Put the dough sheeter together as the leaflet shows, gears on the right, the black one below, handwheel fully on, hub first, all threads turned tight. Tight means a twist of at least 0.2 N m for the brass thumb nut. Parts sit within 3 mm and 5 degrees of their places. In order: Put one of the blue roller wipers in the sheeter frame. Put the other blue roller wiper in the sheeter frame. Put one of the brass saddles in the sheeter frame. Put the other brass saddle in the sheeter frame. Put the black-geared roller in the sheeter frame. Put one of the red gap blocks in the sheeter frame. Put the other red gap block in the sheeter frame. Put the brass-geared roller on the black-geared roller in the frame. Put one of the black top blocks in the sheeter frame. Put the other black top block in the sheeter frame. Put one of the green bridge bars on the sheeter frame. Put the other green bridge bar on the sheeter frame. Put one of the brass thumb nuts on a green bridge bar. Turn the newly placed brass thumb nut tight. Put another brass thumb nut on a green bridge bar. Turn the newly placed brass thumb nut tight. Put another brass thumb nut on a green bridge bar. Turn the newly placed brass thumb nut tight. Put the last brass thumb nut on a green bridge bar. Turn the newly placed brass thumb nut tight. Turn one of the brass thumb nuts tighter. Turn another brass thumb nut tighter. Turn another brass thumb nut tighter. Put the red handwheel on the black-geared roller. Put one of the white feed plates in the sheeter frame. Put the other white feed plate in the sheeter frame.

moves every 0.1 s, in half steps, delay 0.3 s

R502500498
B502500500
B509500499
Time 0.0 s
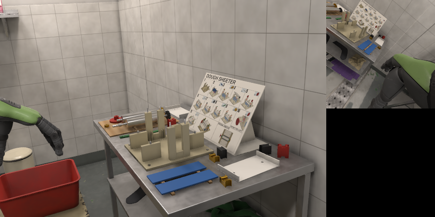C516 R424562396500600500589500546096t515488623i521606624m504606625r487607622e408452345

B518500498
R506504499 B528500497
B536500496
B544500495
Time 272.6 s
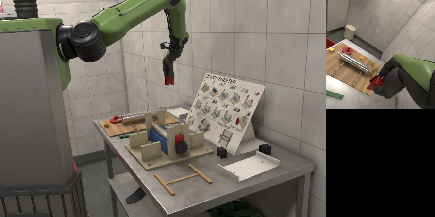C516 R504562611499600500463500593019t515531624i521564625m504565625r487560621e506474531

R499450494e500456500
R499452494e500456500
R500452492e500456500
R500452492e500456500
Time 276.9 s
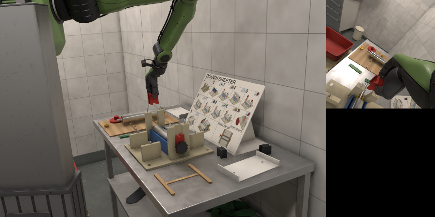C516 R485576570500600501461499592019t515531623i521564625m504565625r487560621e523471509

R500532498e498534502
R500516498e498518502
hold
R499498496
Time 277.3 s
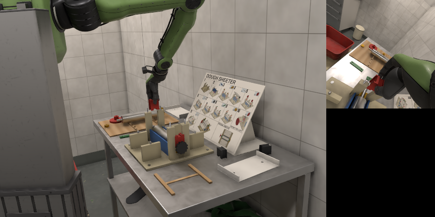C516 R485583569500600501461499592019t515531623i521564625m504565625r487560621e523479509

hold
hold
hold
R501504496
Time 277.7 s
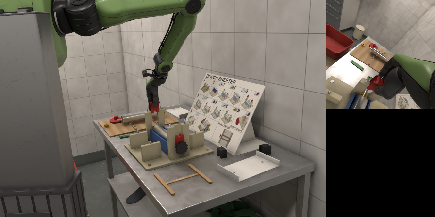C516 R485586570500600501461499592019t515531623i521564625m504565625r487560621e523481509

R501518496e500518500
R499534496e500534500
R500546498e500542502
R500554498e500544502
R500554498e500544502
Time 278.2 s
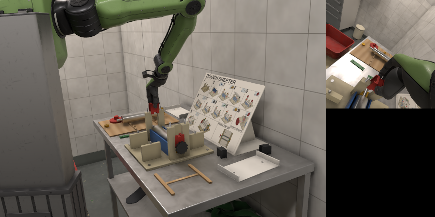C516 R485587569500600501461499592019t515531623i521564625m504565625r487560621e523483509

R500552498t501515495r501495498e500544500
R500548498e500542502
R500536498e499538504
R500518498
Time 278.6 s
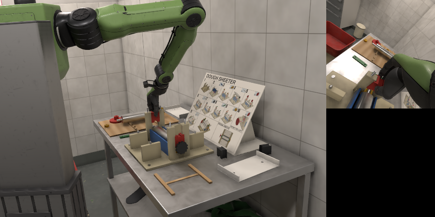C516 R485598569500600500460500592019t515531623i521564625m504565625r487563622e523493509

hold
Rr500498499
hold
hold
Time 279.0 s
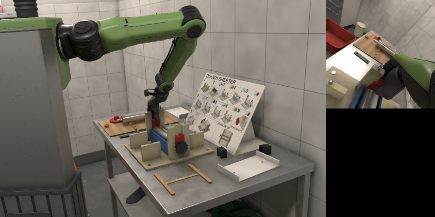C516 R485605570500600501460499592019t515531623i521564625m504565625r488561621e523501509

Rt501509498i500494498m500497499r500498500
Rt500501500i500499500m500499500r500499500
Rt500499500i500501500m500501500r500501500
Rt500498500i500503500m500503500r500502500
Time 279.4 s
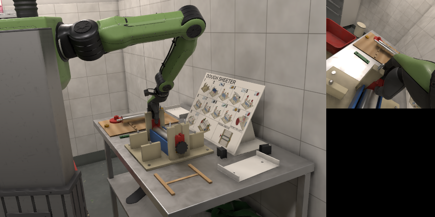C516 R485605570500600500460499592019t515531623i521564625m504565625r487562621e523501509

Rt500497500i500504500m500504500r500504500
Rt500495500i500505500m500505500r500508500
Rt500495500m500503500
hold
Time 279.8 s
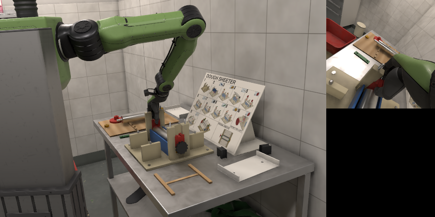C516 R485605569500600501461499592024t515528624i521566625m504567625r487564622e523501509

Ri500501500
hold
hold
Rt500499501
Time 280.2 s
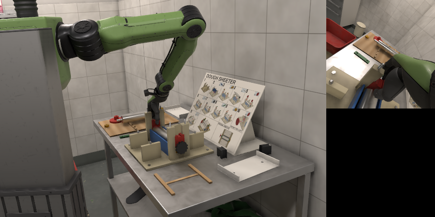C516 R485605569500600500461499592034t514522624i521571625m504571625r487572622e523501509

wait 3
R499496496
R499488496e500488500
R500472498e500474500
R502456498e500460502
R501446496e498454502
R501442494e498452502
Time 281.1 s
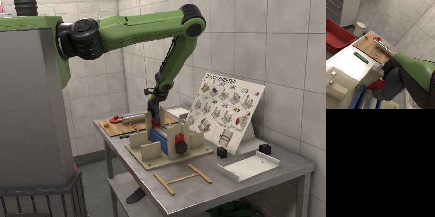C516 R485602570500600501461499592034t514522625i521571625m504571625r487572622e523498509

R501446494e500454502
R502448491e500456500
R504448491e500456500
R504448491e500456502
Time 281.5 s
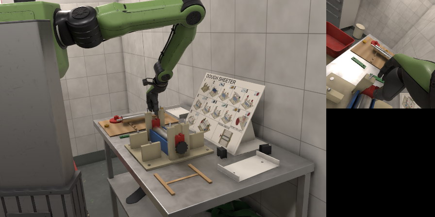C516 R484593570500600501461499592034t514522625i521571625m504571625r487572622e523490509

R504448491e500456502
R502450491e500456502
R502456491e500458500
R503470493e500468500
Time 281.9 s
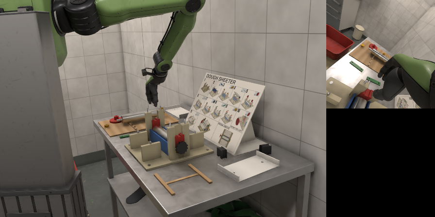C516 R484582570500600501461499592034t514522625i521571625m504571625r487572622e523478509

hold
hold
hold
hold
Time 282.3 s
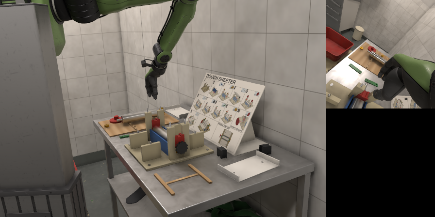C516 R485576569500600501461499592034t514522625i521571625m504571625r487572622e523471509

hold
B500500502
B500500510
B500500525
B500500540
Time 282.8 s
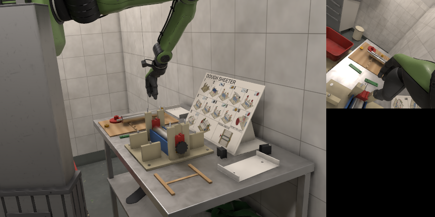C516 R485576570500600501461499592034t514522625i521571625m504571625r487572622e523472509

B500500553
B500500562
R498496498 B500500569
B500500571
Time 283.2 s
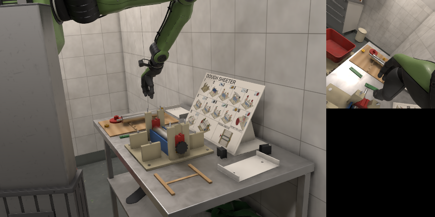C516 R476576577500600501453499588034t514522625i521571625m504571625r487572622e519472523

B500500570
B500500566
B500500559
B500500548
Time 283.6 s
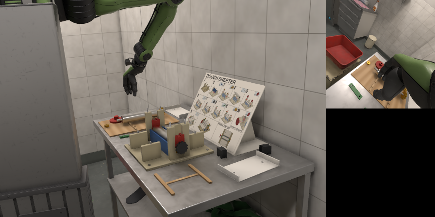C516 R453576591500600500435499576034t514522625i521571625m504571625r487572622e505471548

R503498495 B500500535
B500500520
R505498495
hold
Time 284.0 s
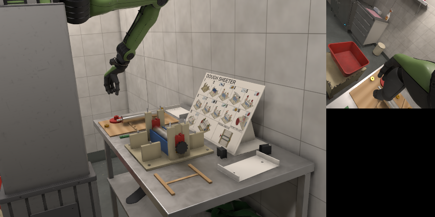C516 R432576599500600500423500564034t514522625i521571625m504571625r487572622e493471563

hold
R503498497
hold
hold
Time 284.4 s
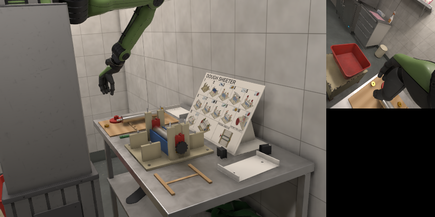C516 R430576599500600500422499563034t514522625i521571625m504571625r487572622e492471564

hold
R518500519498506500500t501494500i500507500m500507500r500507500
R536500545496514501500t501489500i500511500m500511500r500511500
R549498567496520501500m500510500
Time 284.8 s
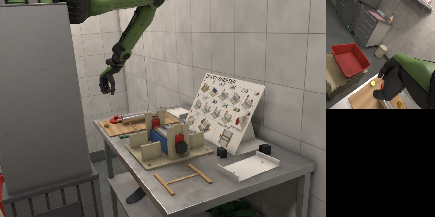C516 R430576599500600500422499563034t514522625i521571625m504571625r487572622e492471564

R560492579497524503500
R565484582497526503500
R566478580497526503500
R566470578498526502500
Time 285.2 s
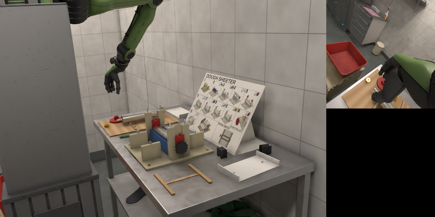C516 R438576611499600498430501571054t515512625i521581625m504581625r487582622e491470566

R563466575499526504500
R555464564499524504500
R548466551500520502500
R537472537500514502500
